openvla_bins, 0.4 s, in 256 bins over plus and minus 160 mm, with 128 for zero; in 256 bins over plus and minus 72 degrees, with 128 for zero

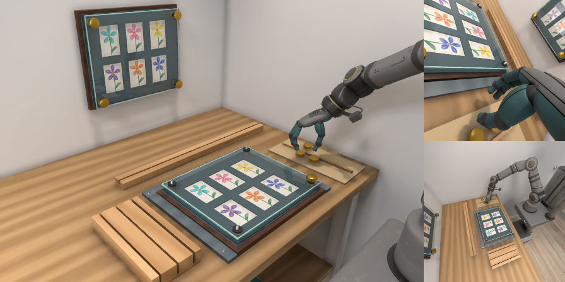R 258 15 961, -2 89 45, -98 -10 16, 35, tips 13 16 104, 20 63 105, 5 63 105. Base. Camera 511, 2 -89 -45

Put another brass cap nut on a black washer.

130 133 161 127 139 134 111 128 128 128 128 128 128 128 128 128 128 128 128
